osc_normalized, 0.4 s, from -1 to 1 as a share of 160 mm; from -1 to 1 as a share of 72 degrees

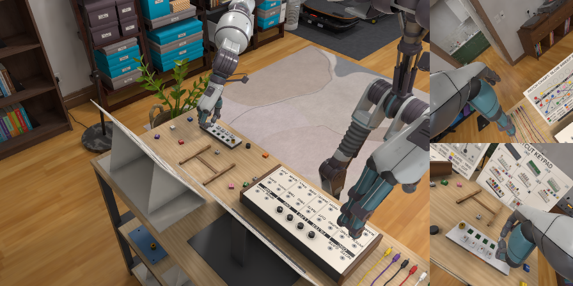R 632 -305 53, 0 0 -100, 96 29 0, 2, tips 24 42 133, 28 72 135, 8 56 78. L 771 487 483, 0 0 -100, -100 0 0, 119, tips 22 14 152, 30 -130 154, 6 -130 154. Base. Camera 1186 668 936, -38 -65 -66, -86 52 -1

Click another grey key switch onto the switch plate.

[-0.054, 0.017, -0.081, 0.002, -0.004, -0.102, 1.00, 0.000, 0.000, 0.000, 0.000, 0.000, 0.000, 0.000, 0.000, 0.000, 0.000, 0.000, 0.000, 0.000, 0.000, 0.000, -1.00, 0.000, 0.000, 0.000, 0.000, 0.000, 0.000, 0.000, 0.000, 0.000, 0.000, 0.000, 0.000]
